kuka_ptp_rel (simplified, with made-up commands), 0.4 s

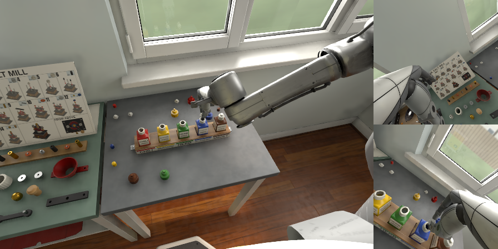R joints 81 64 -109 130 26 -63 109, 575 -186 140, 1 0 -100, 100 0 1, 0, tips 17 40 133, 17 65 135, 7 47 72, -11 45 63. L joints -1 87 45 124 92 -97 32, 440 515 482, 0 0 -100, -100 0 0, 104, tips 9 10 133, 25 -112 135, 7 -113 135, -11 -113 131. Torso joints 715. Base. Head -13 51. Camera 127 -16 657, 61 -14 -78, -23 -97 0

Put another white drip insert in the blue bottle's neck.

R: PTP_REL {A1 -0.02, A2 0.13, A3 -0.06, A4 0.35, A5 -0.18, A6 -0.21, A7 0.15}
R: GRIP(0.0)
L: PTP_REL {A1 0.00, A2 -0.03, A3 0.15, A4 0.03, A5 0.05, A6 -0.11, A7 0.01}
